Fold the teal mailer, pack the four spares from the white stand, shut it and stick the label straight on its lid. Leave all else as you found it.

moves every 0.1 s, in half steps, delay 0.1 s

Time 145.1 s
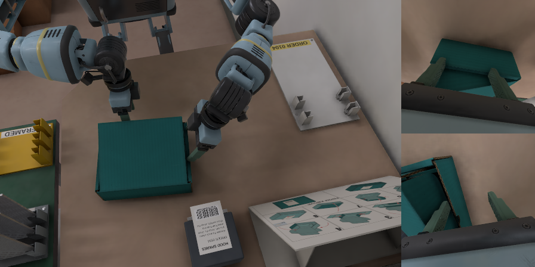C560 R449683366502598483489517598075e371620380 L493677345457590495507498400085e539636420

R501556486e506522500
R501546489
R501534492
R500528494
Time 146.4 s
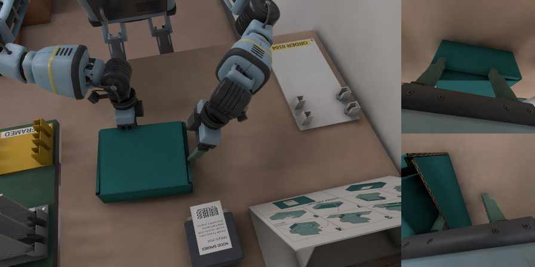C560 R449695361502598478490522597054e373627380 L493678345457590495507498400085e539636420

R500514494500500500500
hold
hold
R501512486503500500480
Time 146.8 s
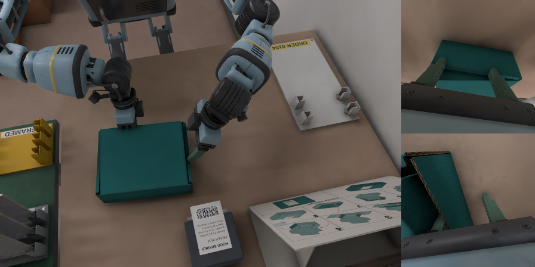C560 R449695360503597474490526596054e373627380 L493678345457590495507498400085e539636420

R502510475500500500500
R502512477496500501500
R501516486492498499500
R501516486490500498500
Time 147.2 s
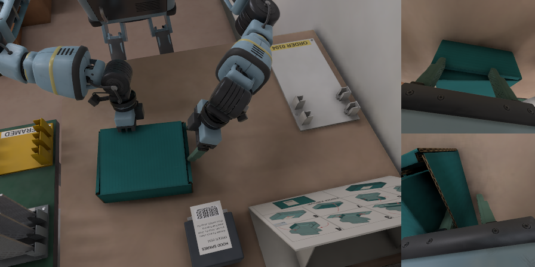C560 R450695357503596471490529595033e373627380 L493678345457590495507498400085e539636420

R501516489493500498500
R501516492497500500500
hold
hold
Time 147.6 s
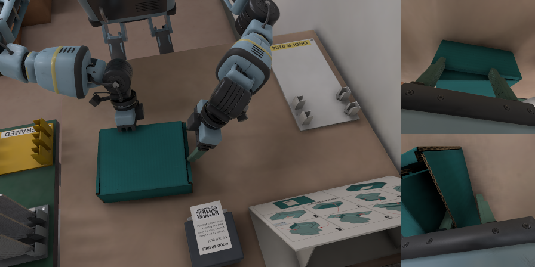C560 R450695356504593464490536593033e373628380 L493678345457590495507498400085e539636420

R499508496
R497502497503500500500e502492499
R499494498500500500500
R498484501
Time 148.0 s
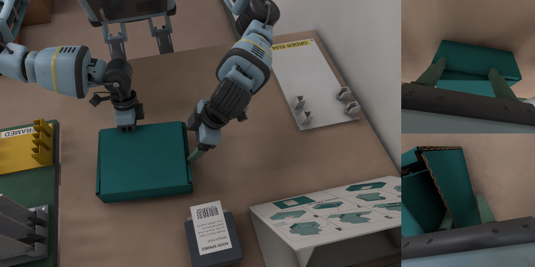C560 R450695356504593464490536593033e373627380 L493678345457590495507498400085e539636420

R498476501499500498500
R500478503497500500500
R498486501
R500494500
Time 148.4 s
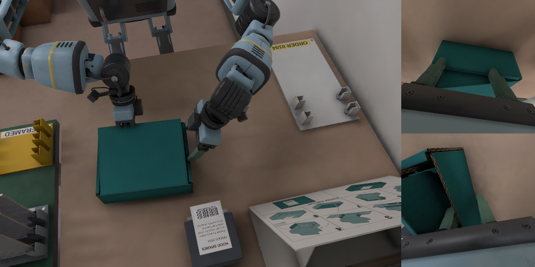C560 R450691356504593463490538592034e372625380 L493678345457590495507498400085e539637420

hold
hold
R501482504503500500500
R501466510506500500500
R501458513506500500500
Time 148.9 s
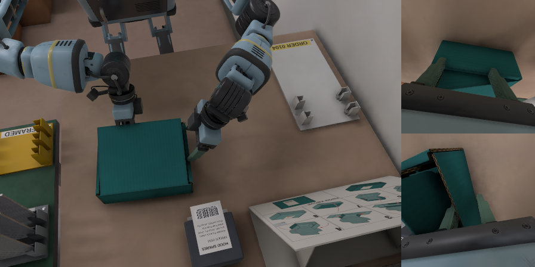C560 R450689357504593463490537592034e372624380 L493678345457590496507498400085e539637420

R499458514506500500500
R499458514507500499500
R499462511506500500500
R500476506504500502500
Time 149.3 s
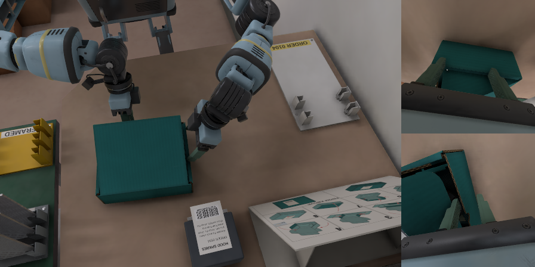C560 R449680360504594468490533594034e371619380 L493678345457590496507498400085e539637420

R500492503
hold
hold
R500490494506498500538
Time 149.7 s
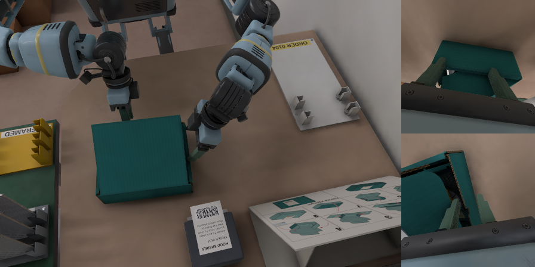C560 R449677361503595469490531595034e371618380 L493678345457590496507498400085e539637420

R501478492511498501500
R502474490514498501500e506482500
R502474490514496501500
R499474490513496502500
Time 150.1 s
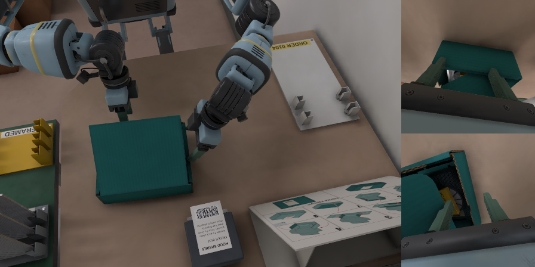C560 R449673360503597476488524596067e371616380 L493678345457590495507498400085e539637420

R501476492513498502500
R500486494508498501500
hold
R500500497500500500500
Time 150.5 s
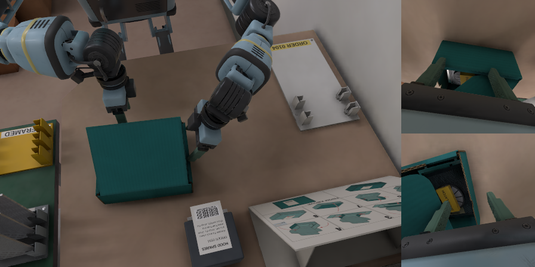C560 R449668359502599484486516598071e372614380 L493678345457590495507498400085e539637420

hold
L501506502504500499460
R502502499 L508486501503498500460
L514468501501496502460
L515462505492486507467
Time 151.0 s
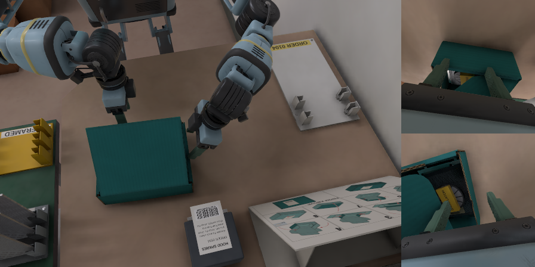C560 R449668358503599484486516598071e372614380 L494677345457590496508499400063e539636420

L513474515484478512500
L514486522482472516500
L510488523482472516500
L508490522482472516500
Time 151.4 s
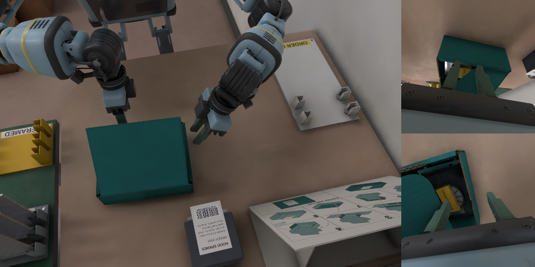C560 R449668358503599484486516598071e372614380 L497671348452586481523491403030e551639429

L510490521480472517500
L511490522480472517500e548516562
L510490521482472516500
L507492518482472516500
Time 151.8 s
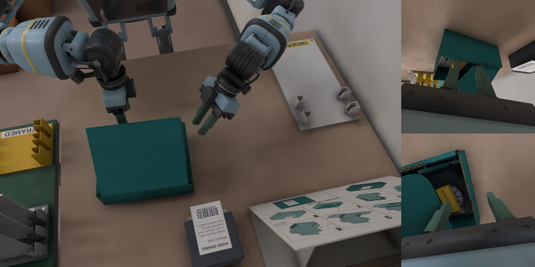C560 R449668358503599484486516598071e372614380 L499668352450576458544481412030e562644442

L503494516482474516500
L499494514481472514500
L495496512481472514500
L491496511480472517500
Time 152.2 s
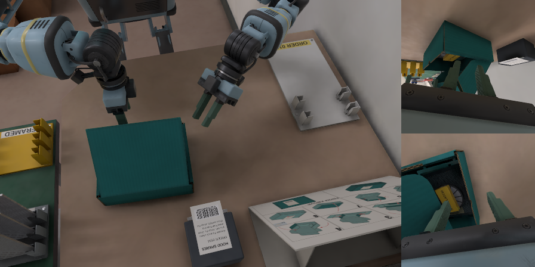C560 R449668358503599484486516598071e372614380 L500666356453563438564475427030e568647453

L487498509480472517500
L485500507482472516500
L483498504482472516500
L483500504481472514500
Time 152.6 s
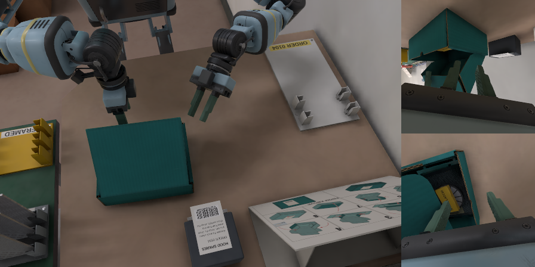C560 R449668358503599484486516598071e372613380 L498666358461548421580475445030e568655459

L482500507479472516500
L484498509479470516500
L485498507479470516500
L485500505481472514500
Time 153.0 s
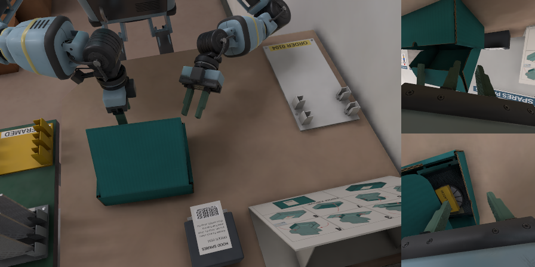C560 R449668358503599484486516598071e372613380 L494666360475532409592478467030e559671463

L487500501481472514500
L486500493479470516500
L500502500500500500500
hold
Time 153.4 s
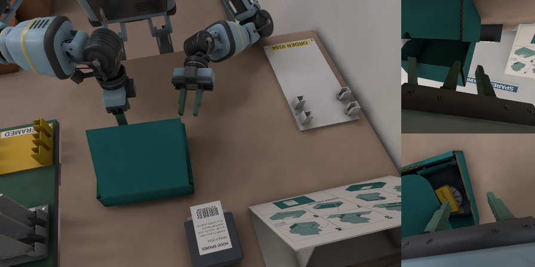C560 R449668358503599484486516598071e372613380 L492665360487520403597482483030e550681466

hold
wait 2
L503500500500500500500
Le507492496
R503498500 L500502500e512486495
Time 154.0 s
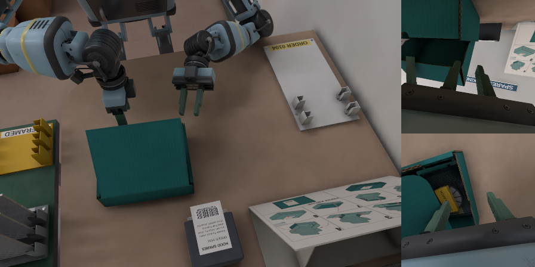C560 R449668358503599484486516598071e372614380 L493665360488520403597481484030e550681466

Le513484494
R500500500
hold
hold
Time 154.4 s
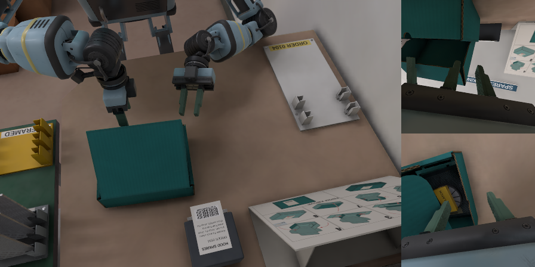C560 R449668359503599484486516598071e372613380 L493665360488520403597481484030e552679465

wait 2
Le513484494
Le530464482
Le538450477
L500502500e536446477
